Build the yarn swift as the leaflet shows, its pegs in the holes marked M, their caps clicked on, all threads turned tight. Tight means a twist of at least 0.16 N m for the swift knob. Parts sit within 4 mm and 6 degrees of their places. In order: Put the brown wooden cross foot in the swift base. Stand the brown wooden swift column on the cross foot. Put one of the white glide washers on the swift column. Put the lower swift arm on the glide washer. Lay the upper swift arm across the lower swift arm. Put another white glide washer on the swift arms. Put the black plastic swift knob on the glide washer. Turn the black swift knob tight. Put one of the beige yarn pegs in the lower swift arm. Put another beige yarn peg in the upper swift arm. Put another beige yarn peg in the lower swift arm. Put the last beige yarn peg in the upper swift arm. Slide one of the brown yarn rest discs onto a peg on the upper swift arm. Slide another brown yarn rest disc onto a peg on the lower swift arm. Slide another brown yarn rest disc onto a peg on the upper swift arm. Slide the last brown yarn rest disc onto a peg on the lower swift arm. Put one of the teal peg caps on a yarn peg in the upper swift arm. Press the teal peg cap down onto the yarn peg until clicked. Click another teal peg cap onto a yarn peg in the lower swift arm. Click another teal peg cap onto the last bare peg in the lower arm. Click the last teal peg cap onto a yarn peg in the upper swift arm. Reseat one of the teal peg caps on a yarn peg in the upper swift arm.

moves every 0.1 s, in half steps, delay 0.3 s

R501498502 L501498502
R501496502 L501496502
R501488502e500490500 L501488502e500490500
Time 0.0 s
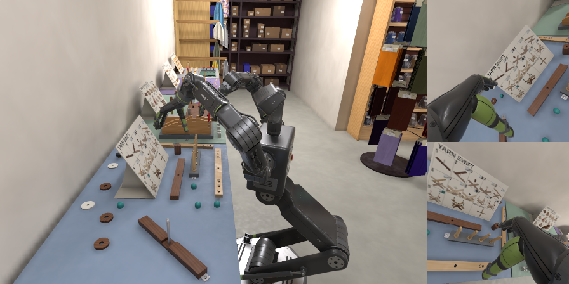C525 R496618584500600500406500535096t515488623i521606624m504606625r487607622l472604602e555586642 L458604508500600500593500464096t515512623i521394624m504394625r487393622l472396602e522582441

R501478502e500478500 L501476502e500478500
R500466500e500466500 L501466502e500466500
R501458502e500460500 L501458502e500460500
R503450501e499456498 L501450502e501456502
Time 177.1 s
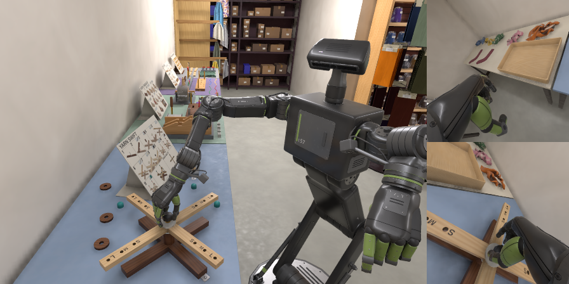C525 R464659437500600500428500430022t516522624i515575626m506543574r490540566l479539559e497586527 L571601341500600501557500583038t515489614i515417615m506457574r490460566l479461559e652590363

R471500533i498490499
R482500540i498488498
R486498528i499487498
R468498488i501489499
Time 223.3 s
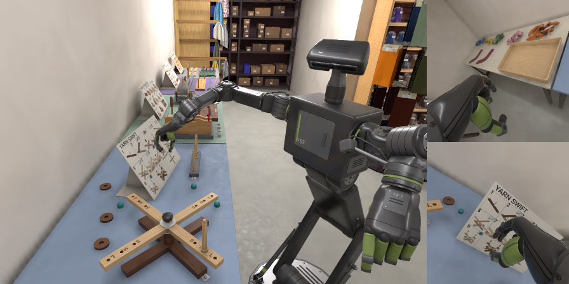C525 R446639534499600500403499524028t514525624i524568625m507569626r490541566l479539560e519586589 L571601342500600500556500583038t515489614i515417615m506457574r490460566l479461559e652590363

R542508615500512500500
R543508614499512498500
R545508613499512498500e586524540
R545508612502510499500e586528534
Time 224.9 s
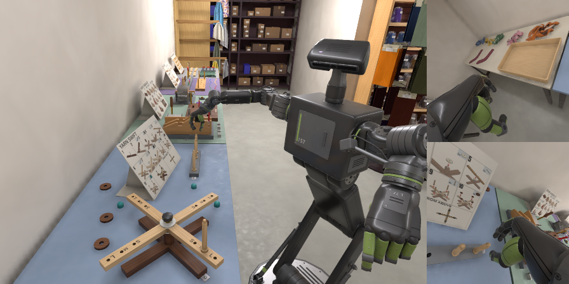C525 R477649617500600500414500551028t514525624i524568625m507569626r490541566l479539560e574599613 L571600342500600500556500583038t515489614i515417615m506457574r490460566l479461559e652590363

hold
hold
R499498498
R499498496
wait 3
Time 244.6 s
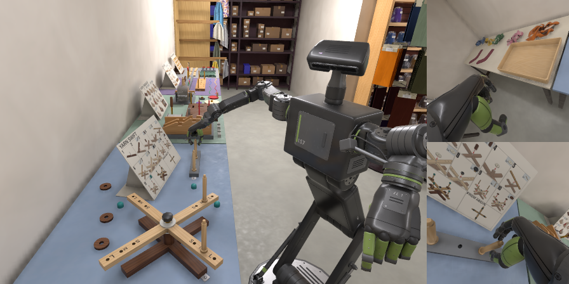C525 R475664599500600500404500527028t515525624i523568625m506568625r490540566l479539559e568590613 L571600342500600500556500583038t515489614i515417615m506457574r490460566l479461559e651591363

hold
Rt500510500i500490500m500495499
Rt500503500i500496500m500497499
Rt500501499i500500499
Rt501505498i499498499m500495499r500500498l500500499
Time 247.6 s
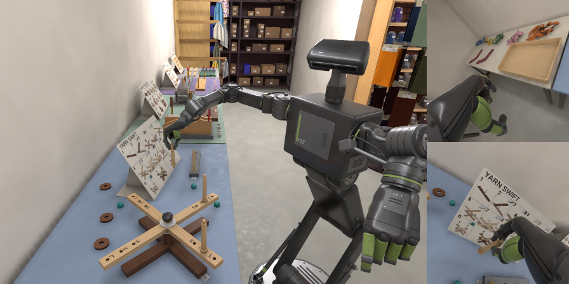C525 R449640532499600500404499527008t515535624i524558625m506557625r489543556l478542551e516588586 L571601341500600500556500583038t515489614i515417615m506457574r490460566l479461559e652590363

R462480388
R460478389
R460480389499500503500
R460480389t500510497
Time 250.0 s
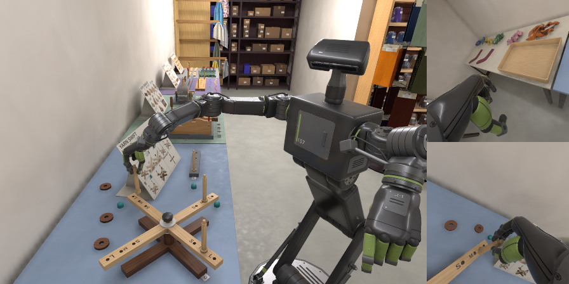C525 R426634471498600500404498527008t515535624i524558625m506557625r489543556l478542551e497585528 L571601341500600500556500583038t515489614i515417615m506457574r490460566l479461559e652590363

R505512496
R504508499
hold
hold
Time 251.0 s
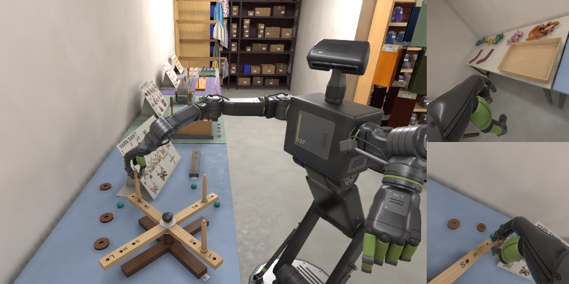C525 R428638469498600500404498527008t515535624i524557625m506557625r489543556l478542551e497587527 L571601341500600500556500583038t515489614i515417615m506457574r490460566l479461559e652590363

R503508501
R501512504
R501514504
R501514504
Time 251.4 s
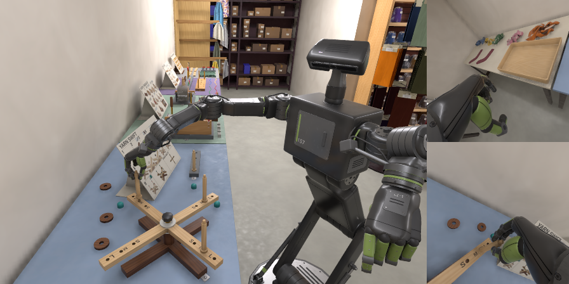C525 R428639469498600500404498527008t515535624i524557625m506557625r489543556l478542551e497588527 L571601341500600500556500583038t515489614i515417615m506457574r490460566l479461559e652590363

R501512502
R501506502
hold
hold
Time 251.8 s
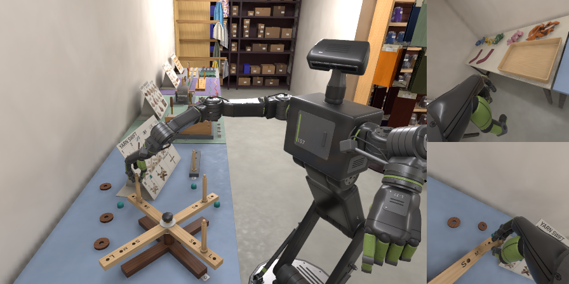C525 R428642469497600500404498527008t515535624i524557625m506557625r489543556l478542551e497589527 L571601341500600500556500583038t515489614i515417615m506457574r490460566l479461559e652590363

Rt500508498i499496499m500495498
Rt500503499i500499499m500498499
Rt500499500i500501500m500501500
Rt500497500i500503500m500503500
Rt500495500i500505500m500505500
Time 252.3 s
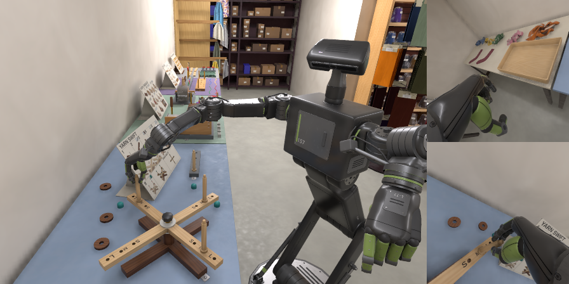C525 R428643469497600500404498527008t515534624i524558625m506557625r489543556l478542551e497589527 L571601341500600500556500583038t515489614i515417615m506457574r490460566l479461559e652590363

Rt500494500i500507500m500508500r500498504l500498504
Rt500497500i500505500m500506500r500499503l500499503
Rr500498507l501498506
Rm501500500r500499504l500500503
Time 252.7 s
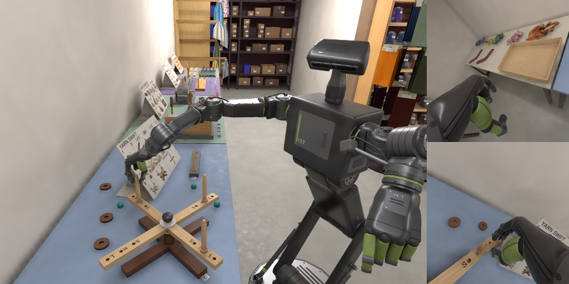C525 R428643469498600500404498527018t514529624i524563625m506562625r490543556l478542551e497589527 L571601341500600500556500583038t515489614i515417615m506457574r490460566l479461559e652590363

Rr500500504l500500503
Rr500500502l500500502
Rr500500502
Rr500500502
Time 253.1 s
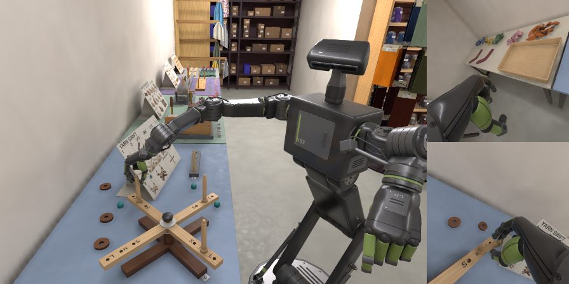C525 R428643469497600500404498527022t515528624i524565625m507565625r490541563l478540557e497589527 L571601341500600500556500583038t515489614i515417615m506457574r490460566l479461559e652590363

Rr500500502l501500501
Rr500499501 Lt500502502i501497503m500500504
Lt501509507i503489508m499495522
Rl500499501 Lt500516509i505482509m499472544
Lt496518506i505485506m500448544
Lt499513502i506489501m501448527
Lt502506501m501462508
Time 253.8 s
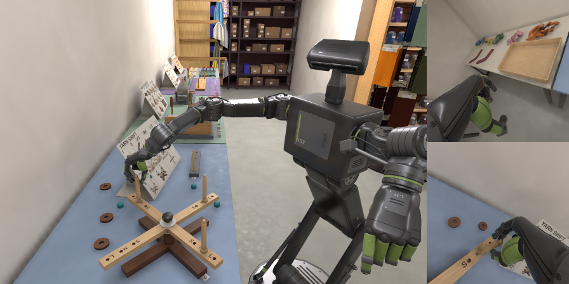C525 R428643469498600500404498527022t515528624i524565625m507565625r490540566l479540559e497589527 L571601341500600500556500583048t516495619i517409621m505456588r490460566l479461559e652590363

Lt502503500m501482501
hold
R501496504 Lt500496501i500503501m500502500
R501480504 L499498522500508500500t500484501i500516501m500511499
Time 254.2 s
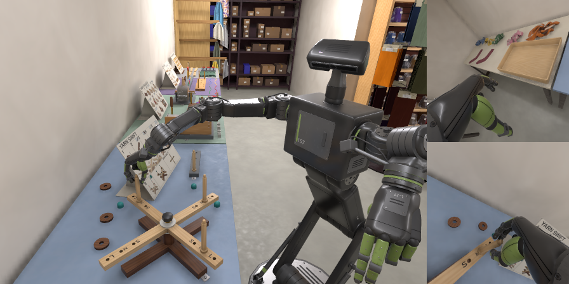C525 R428643469498600500404498527022t515528624i524565625m507565625r490540566l478539560e497589527 L571601341500600500556500583096t515511623i523394624m506398626r490460566l479461559e652590363

R501456504 L493498547500522500500m500511500
R506430511498498501500 L490496575500536500500t500488500i500512500m500512500
R512412521 L487496598500546500500t500489500i500512500m500512500
R525418548500494500500 L485496611500552500500t500486500i500513500m500512500
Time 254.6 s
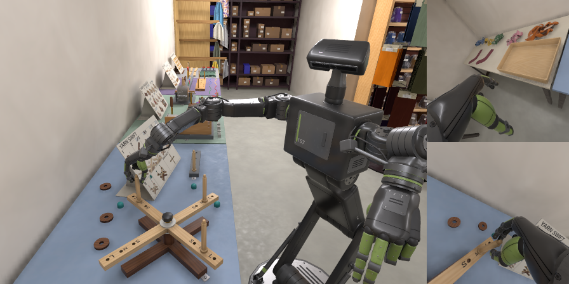C525 R428640469498600500404498527022t515528624i524565625m507565625r490540566l478539560e497587527 L571601344500600501560500580084t515502625i523404626m506401625r490460566l479461559e653590363

R541440575502488499500 L482498614500554500500t500486500i500512500m500512500
R547456594501484497500 L482498614500556500500t500489500i500512500m500512500
R550460597499484498500 L482498614500556500500t500491500i500510500m500512500
R550460597499486498500 L482498614502556499500t500498500i500505500m500507500
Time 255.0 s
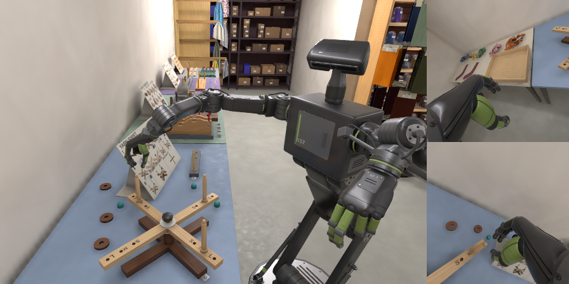C525 R431624476497600499403497524022t515528624i524565625m507565625r490540566l478539560e497580540 L568601364500600500584500555053t515486625i523420625m506416625r490460566l479461559e652590363

R551462594501486497500 L481498612502556499500t500497500i500503500m500505500
R551462593501484497500 L483498611502556499500t500496499i500503499m500503499
R551460594501484497500 L483500611500554500500t500499500i500501500m500501500
R551462594501484497500 L483498611500554500500t500493498i500503499m500504499e414506496
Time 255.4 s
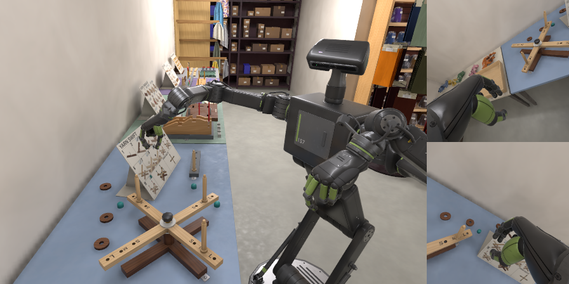C525 R442615496497600499401498513022t515528624i524565625m507565625r490540566l478539560e503578565 L563601389500600500599500516033t515477625i523430625m506428625r490460566l479461559e643592361

R551462593499486498500 L483498611502556499500t500501500i500499500m500501500e408504502
R546464584499488498500 L483498611502556499500t500495499i500502500m500502499
R539470571501488497500 L483500611500554500500t500502501i500498501m500499501
R531476553501490497500 L485500609501554502500t500502501
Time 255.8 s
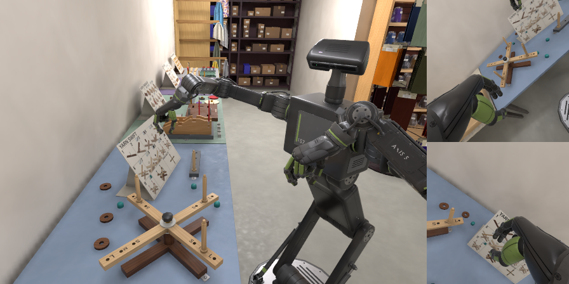C525 R453607516498600499400498501022t515528624i524565625m507565625r490540566l478539560e515580584 L559601413500600499597499475025t515473624i523433625m506432625r490460566l479461559e624593360

R524482538501494497500 L484498607503554501500
R514488523 L484498607502554499500
R507492508500498500500 L485498609502554499500
R504496501 L485500609500554500500
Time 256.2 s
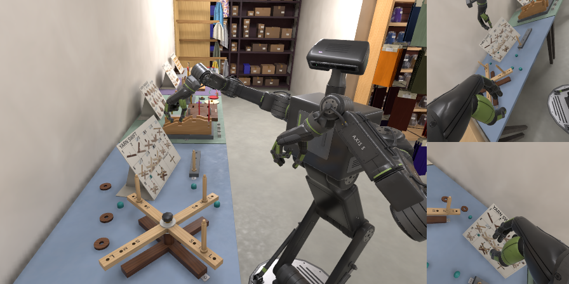C525 R460601530499600499400499493022t515528624i524565625m507565625r490540566l478539560e523582593 L555601437500600499579500438028t515474624i523432626m506431626r490460566l479461559e600593366

L485498609501554502500
L486498608503556501500
L486498608502556499500
L486498608500554500500
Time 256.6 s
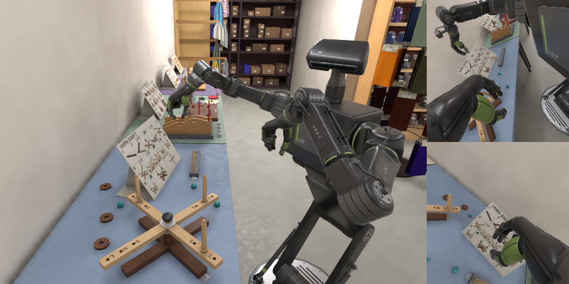C525 R461601532500600499400500492022t515528624i524565625m507565625r490540566l478539560e524582594 L551601461501600499548499412028t515475625i523431626m506431626r490460566l479461559e577592381

L486498608501552502500e436486602
Re500500500 L488498599503548501500e455468585
L491498585503544501500e469456570
L493498566503534501500e480456553
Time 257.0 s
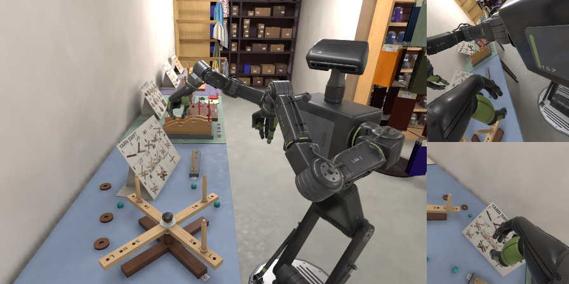C525 R461601532500600499400500492022t515528624i524565625m507565625r490540566l478539560e524582594 L547601485501600499508499400028t515475625i523431626m506431626r490460566l479461559e560591402

L495498546502524499500e487464542
L498498526500514500500e494476525
hold
hold
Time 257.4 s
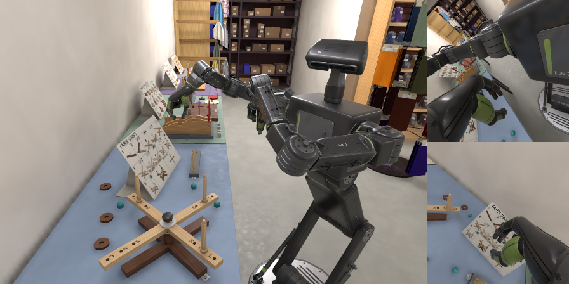C525 R461601532500600499400500492022t515528624i524565625m507565625r490540566l478539560e524582594 L544601502500600500478500402028t515475625i523431626m506431626r490460566l479461559e555582415

hold
hold
hold
hold
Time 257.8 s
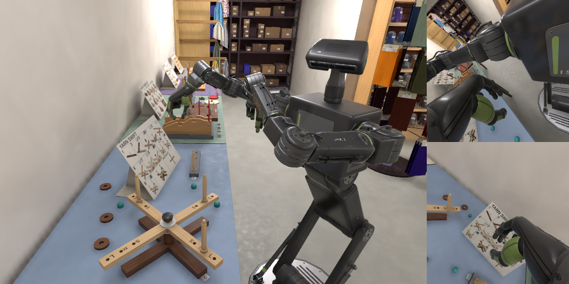C525 R461601532500600499400500492022t515528624i524565625m507565625r490540566l478539560e524582594 L544601505500600500474500403028t515475625i523431626m506431626r490460566l479461559e555580416

R505496496 L505500496
hold
hold
hold
hold
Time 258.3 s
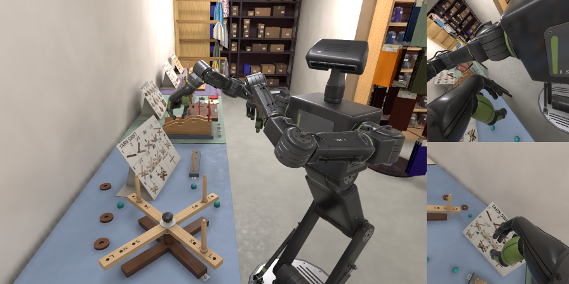C525 R461601532500600499400500492022t515528624i524565625m507565625r490540566l478539560e523582594 L544601504500600500475500403028t515475625i523431626m506431626r490460566l479461559e555581416

hold
B503496498
B509488493
B516479488
B523470484
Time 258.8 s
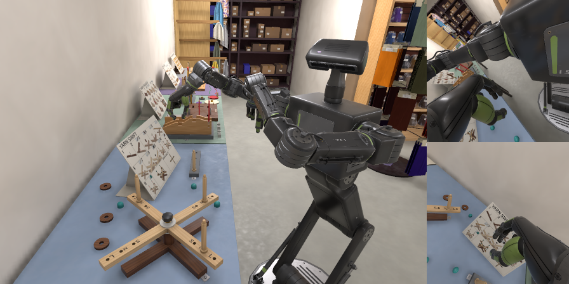C525 R461600532499600500400499492022t515528624i524565625m507565625r490540566l478539560e523582594 L544601504500600500474500403028t515475625i523431626m506431626r490460566l479461559e555581416

B528463480
B532457476
B536452473
B538448471
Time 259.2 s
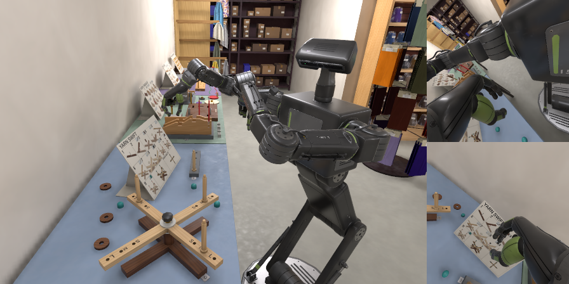C525 R449600545499600500400499497022t515528624i524565625m507565625r490540566l478539560e514582604 L531601513500600500470500405028t515475625i523431626m506431626r490460566l479461559e537581425

B539446470
B540446470
B540447471
B538449472
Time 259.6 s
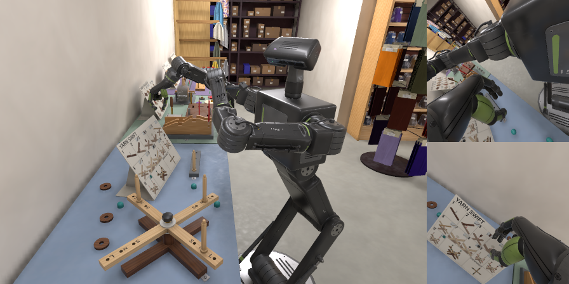C525 R429601570500600500400500506022t515528624i524565625m507565625r490540566l478539560e499582623 L507601532500600500462500408028t515475625i523431626m506431626r490460566l479461559e507581443

B534453474
B530459477
B526466480
B521473484
